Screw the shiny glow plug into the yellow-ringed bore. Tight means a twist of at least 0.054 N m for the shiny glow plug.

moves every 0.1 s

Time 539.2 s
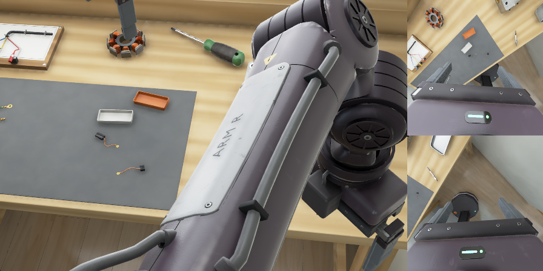C553 R528643329500600500560500420110e487564265 L455645426500600500561500420110e382565403

R499499499 L499499499500500500460
L500500498501502501460
L501502496502506502460
L504505492503511504500
L507506489505517506500
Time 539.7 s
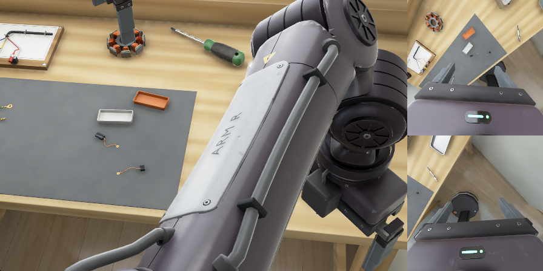C553 R528643329500600500560500420110e487564266 L456646423496600504550505413087e386565402

R499500499 L510507487507522507460
L513509485508526508460
L513510484509528509468
L514510484509528510500e532499471
L514510484508528510500e531500470
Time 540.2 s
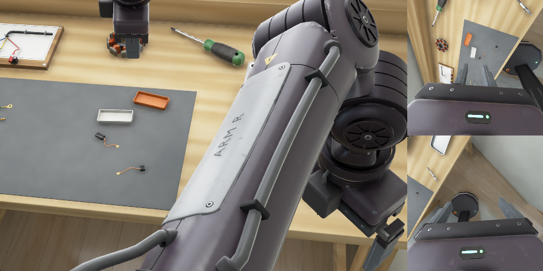C553 R528643329500600500560500420110e487564266 L464652415485596524498524403034e400563390

L514510484509528510500e527502471
L514510485509528509500e525504472
L515510485508528509500
L515509485508529510500e521509479
L515509485509529510500e519511482
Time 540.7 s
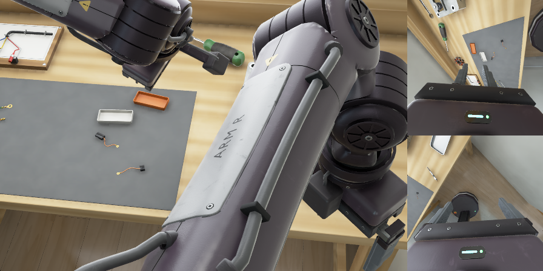C553 R529643329500600500560500420110e487564266 L474658407488587548442533425034e412564375

L516510485509528509500e517512485
L516510484508528509500e515512486
L516509484508528509500e513512488
L517510484509528509500e512513491
L517510484509528509500e512514494
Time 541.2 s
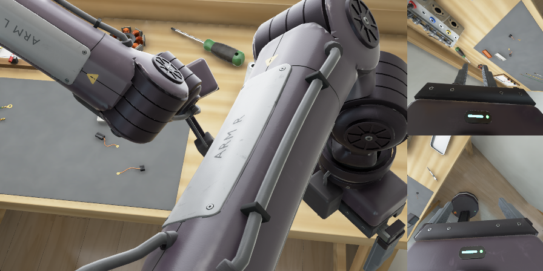C553 R529643329500600500560500420110e487564266 L484664398504577564408527473034e419569368

L517509483508529510500e510514497
L517509484508529510500e508513498
L517510483509528509500e508515501
L516509483508526508500e507516506
L514508485507524508500e506516508
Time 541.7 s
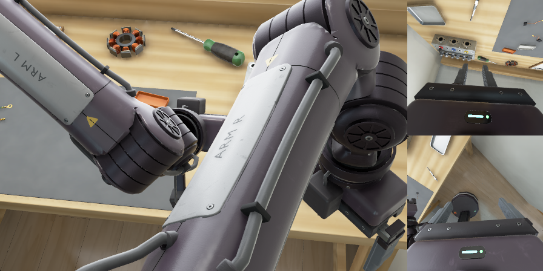C553 R529643329500600500560500420110e487564266 L494669388526569568404509527034e423576368

L512507488506520507500e504512506
L509506490504515505500e503509504
L506504492503510503500e502508503
L504503493502506501500e503509502
L503501495501503500500e502507502
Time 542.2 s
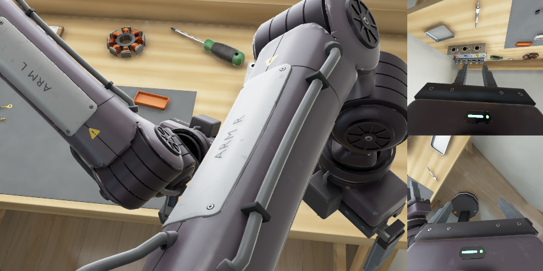C553 R529643329500600500560500420110e487564266 L499672383536567565412500548034e425581370

L500500499500501500500
hold
hold
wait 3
L497499500
hold
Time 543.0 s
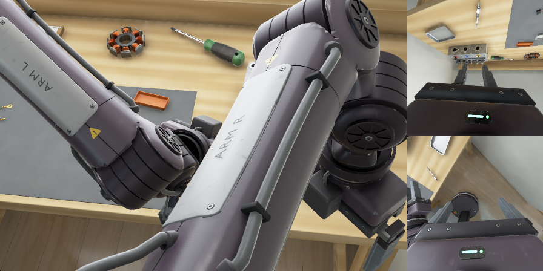C553 R529643329500600500560500420110e487564266 L499672383536567565413500549034e425581371

hold
L498499500
R498501500 L498501500
R498506500e501508504 L498506500e501508500
R498512500e500515504 L498512500e501515500
R498518500e501521504 L499518500e501521500
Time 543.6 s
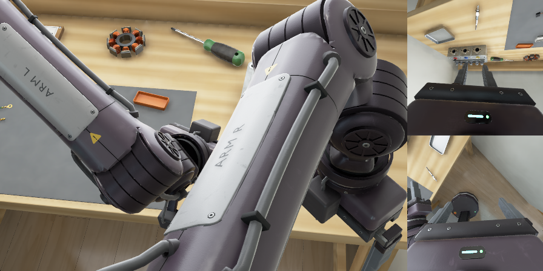C553 R528646329500600500560500420110e487567266 L499675383536567565413500549034e425584371

R499523500e502523503 L499522501e502524499
R499523500e502523503 L498523500e502524499
R498520499e501521504 L498520500e501522500
R497518499e500520504 L498518500e501521500
R497518500e500521504 L498518500e501521500
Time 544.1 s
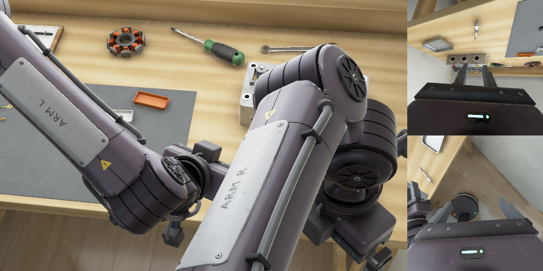C553 R529658329500600500560500420110e487578265 L499688383536567565413500549034e425596371

R498518500e501522504 L498518500e501522500
R499519500e501522504 L499518501e501522500
R499519500e500521504 L499518501e501521500
R498518500e500520504 L498518500e501521500
R498517500e500520504 L498518500e501521500
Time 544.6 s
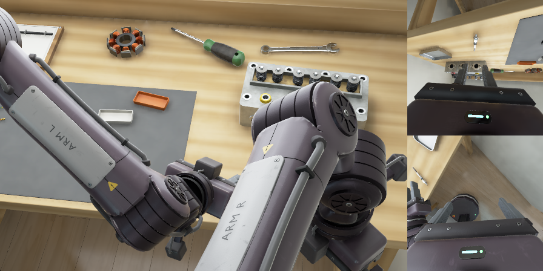C553 R529668329500600500560500420110e487589265 L499697383536567565413500549034e425607371

R498517500e500521504 L498518500e501521500
R498519500e501522504 L498519500e501522500
R498518500e500521504 L499517500e501521500
R498513500e498518505 L499513500e499518500
R498505500e498511505 L499506500e499511500
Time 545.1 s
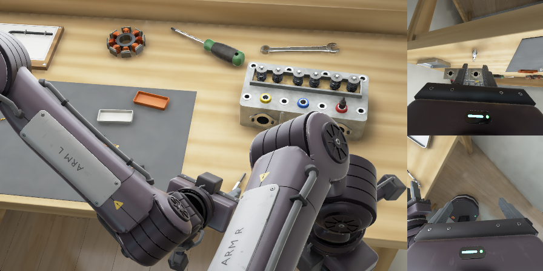C553 R529679329500600500560500420110e487600266 L499708383536567565413500549034e425617371

R498500500
L498499500
hold
hold
hold
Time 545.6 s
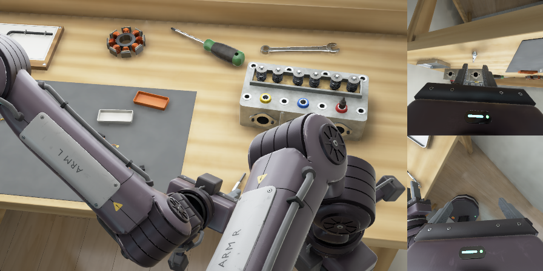C553 R528679329500600500560500420110e487601266 L499709383536567565413500549034e425618371

L500503500
L501506500
L501510501
L501512501
L500511500
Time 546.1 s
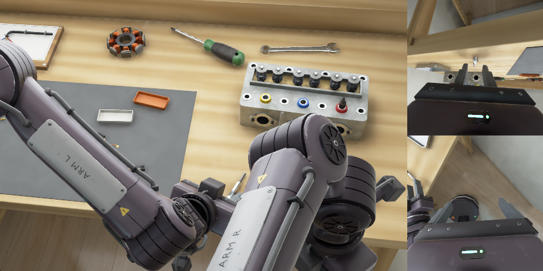C553 R528679329500600500560500420110e487601266 L500712384536567565413500549034e426621370

L499508499e502511504
L498505500e501511507
L498503501e501509505
L498502500
hold
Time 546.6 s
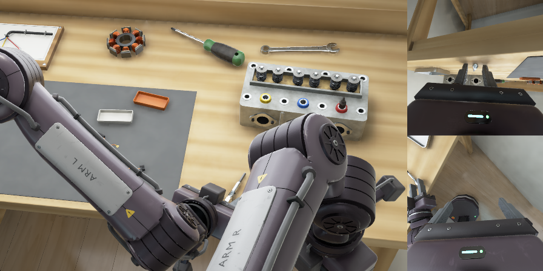C553 R528679329500600500560500420110e487601266 L500716384536567565413500549034e427625372

hold
L499499500500500500466
hold
hold
hold
hold
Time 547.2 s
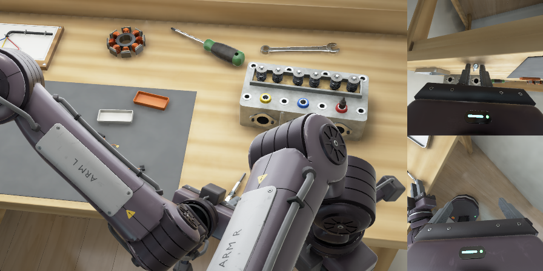C553 R528679329500600500560500420110e487601266 L500716383536567565413500549021e427625372

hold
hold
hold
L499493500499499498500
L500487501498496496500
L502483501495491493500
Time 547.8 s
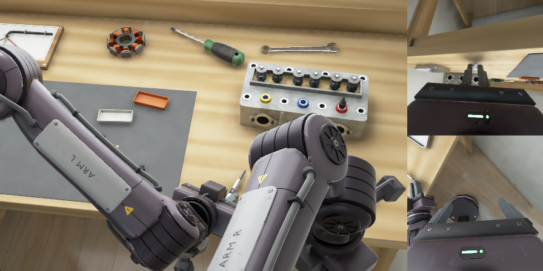C553 R528679329500600500560500420110e487601266 L501714383536567565411503546012e426624372

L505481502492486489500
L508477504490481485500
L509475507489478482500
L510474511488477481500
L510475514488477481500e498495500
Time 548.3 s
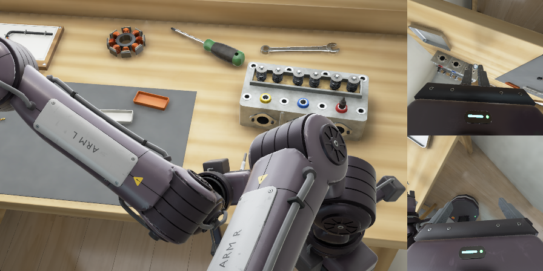C553 R529679329500600500560500420110e487601266 L506701387532570564407536508012e425623375

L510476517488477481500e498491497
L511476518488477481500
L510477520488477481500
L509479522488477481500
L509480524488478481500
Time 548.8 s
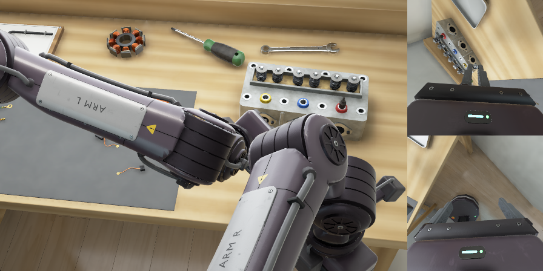C553 R528679329500600500560500420110e487601266 L512689397530573561433562458012e424620376

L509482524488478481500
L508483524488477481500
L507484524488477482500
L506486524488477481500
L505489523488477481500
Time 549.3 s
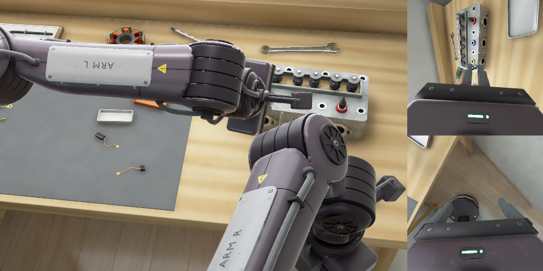C553 R529679329500600500560500420110e487601266 L518680411530576557484563424012e423623379

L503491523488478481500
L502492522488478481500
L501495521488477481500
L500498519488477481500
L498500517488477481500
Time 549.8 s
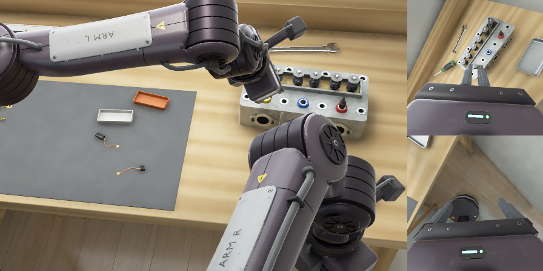C553 R528679329500600500560500420110e487601265 L520677423534578553540539417012e423626382

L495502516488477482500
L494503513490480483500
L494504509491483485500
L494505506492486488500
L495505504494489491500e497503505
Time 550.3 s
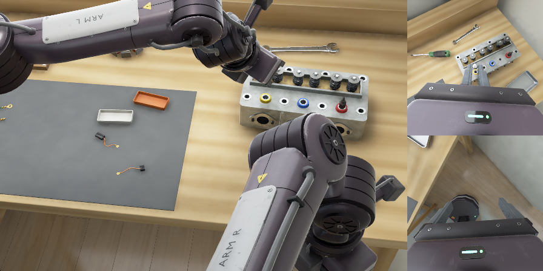C553 R528679329500600500560500420110e487601265 L519679429538577551575506435012e418629391

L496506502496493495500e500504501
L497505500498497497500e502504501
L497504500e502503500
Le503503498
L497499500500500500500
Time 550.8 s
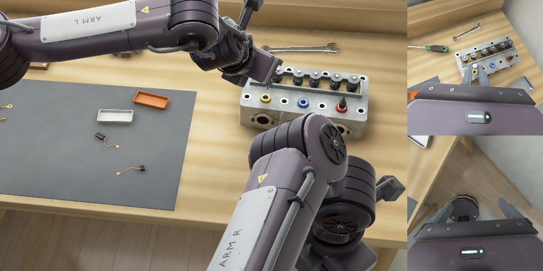C553 R528679329500600500560500420110e487601265 L518682430539577551580499440012e417630393

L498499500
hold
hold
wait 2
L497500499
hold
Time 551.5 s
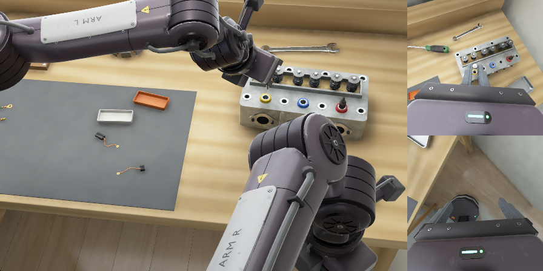C553 R528679329500600500560500420110e487601266 L518682430539577551580499440012e417630393

hold
hold
L499499499497500503500
L499503499493499506500
L497513499492499508500e528506454
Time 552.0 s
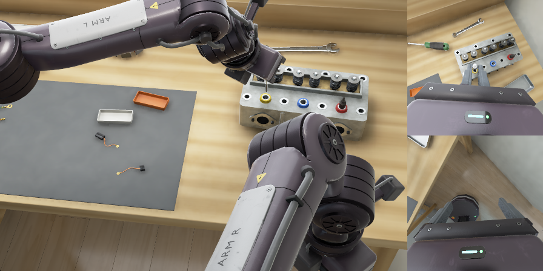C553 R528679329500600500560500420110e487601266 L518684430533583545580500441012e421630387

L498504499495500505500e529509447
L501486498499500500500e520509462
Le508506484
L494498500
L493501501
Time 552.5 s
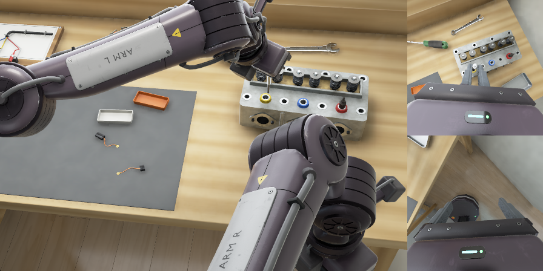C553 R528679329500600500560500420110e487601265 L520682430531585543580501440012e429633372

hold
hold
hold
hold
L493508499e495500513
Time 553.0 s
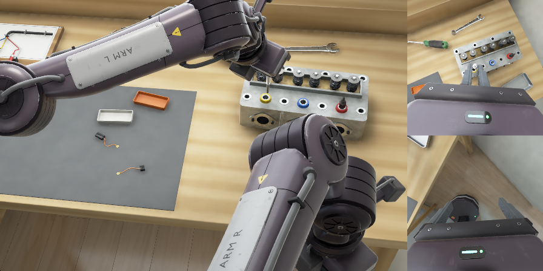C553 R528679329500600500560500420110e487601265 L520682430531585543580501440012e429633372

L493509498501500499500e490497526
L494506499e490500522
L495506499e496506509
L496510498e499508503
L496513499
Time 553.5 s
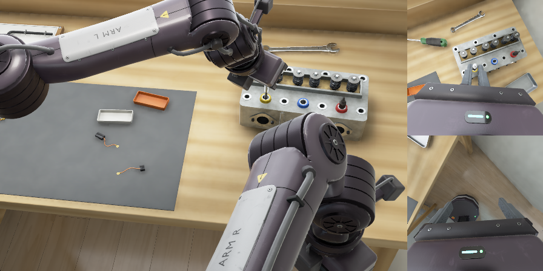C553 R528679329500600500560500420110e487601265 L519688430532584544580501440012e425632382

L496514499
L496513499
L496512500
L496513499
L497513498
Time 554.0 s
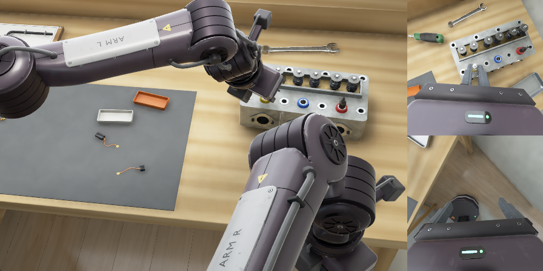C553 R528679329500600500560500420110e487601265 L519695430532584544580501440012e423636385

L497511499
L497509500
L497507500
L497505499
L497503499
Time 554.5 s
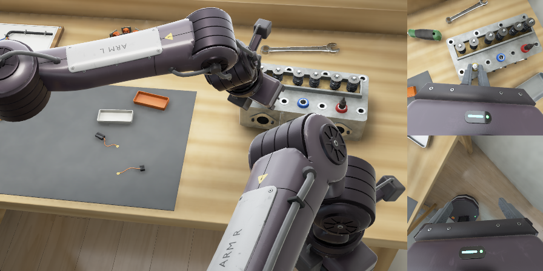C553 R528679329500600500560500420110e487601265 L519700430532584544580501440012e423638386

hold
hold
L497502500500500500512
hold
hold
hold
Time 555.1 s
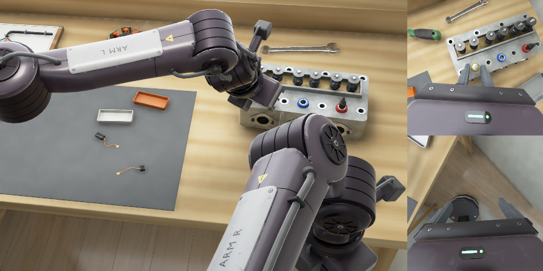C553 R529680329500600500560500420110e487601266 L519701430532584544580501440024e424639386

L497498499500499499500
L496497499502494498500
L496497500504489498500
L497497500504488498500
L499496500504488498500
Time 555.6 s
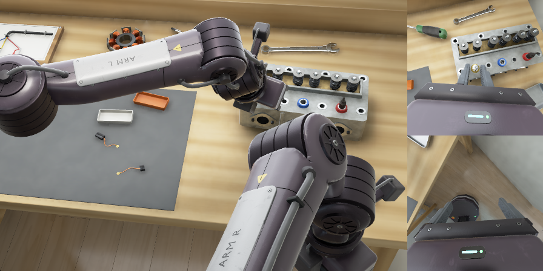C553 R528679329500600500560500420110e487601265 L519700431527581553589501454024e427640380

L498498500504489498500e516512462
L495500498504491498500e504507490
L494499502503491499500e500503501
L495498504503491499500e501503498
L496500502503489498500e501505497
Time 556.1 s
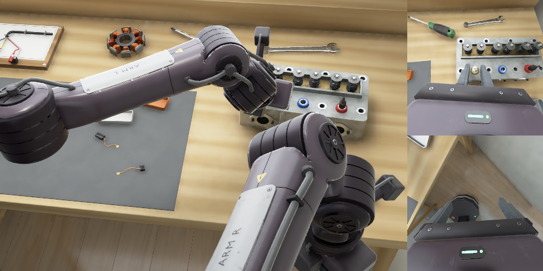C553 R528679329500600500561500420110e487601266 L519699431518576562596500471024e431643371

R499500499 L497499501504489498476e501507499
L496499500502493499500
hold
hold
hold
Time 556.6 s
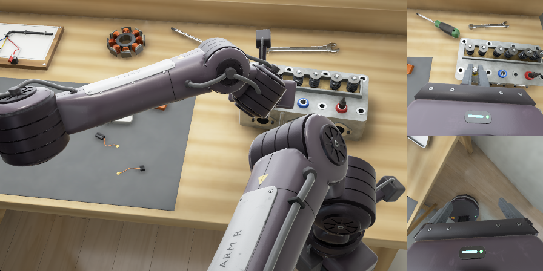C553 R528679329500600500560500420110e487601265 L519700432513575565598500480011e431644370

hold
L498498499501502499500
L498497499501508499500e495506518
L499497499500514499500e485511538
L499498499500519499500
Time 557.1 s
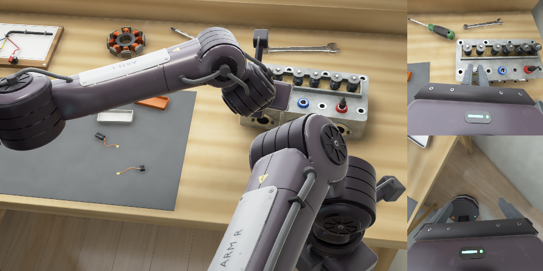C553 R529680329500600500561500420110e487601266 L520700432521575563595500469011e427646379

L498498499500522499500
L498498499500523500500
L498498499500523500500
L498499498501523500500
L498499498501523500500
